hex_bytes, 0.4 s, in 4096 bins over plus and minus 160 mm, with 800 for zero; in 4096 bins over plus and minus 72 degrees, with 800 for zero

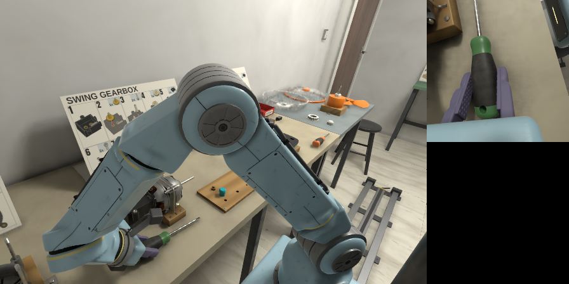R -106 491 372, 52 71 48, 68 0 -73, 33. Base. Camera 509, 3 47 88, 100 -7 0

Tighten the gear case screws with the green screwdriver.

8057FD7FD800800800FFF800800800
